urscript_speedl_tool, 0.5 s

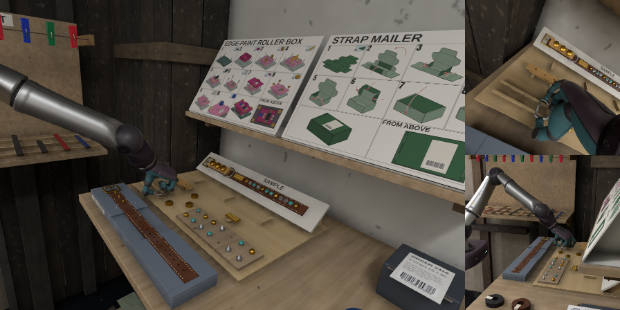R -201 389 777, -11 99 12, 76 0 66, 25, tips 16 19 107, 16 74 107, 6 43 71, -10 41 63, -21 39 58. Base. Camera 402, 2 30 95, 100 -8 0

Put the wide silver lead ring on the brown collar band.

speedl(in_tool([0.000, -0.015, -0.047, 0.00, 0.00, 0.00]), a=5)
rq_move(228)
set_thumb([0.000, 0.003, 0.000])
set_index([0.000, -0.003, 0.000])
set_middle([0.000, 0.000, -0.009])
set_ring([0.000, 0.000, -0.009])
set_little([-0.001, 0.000, -0.007])
set_base([0.000, 0.000, 0.000])
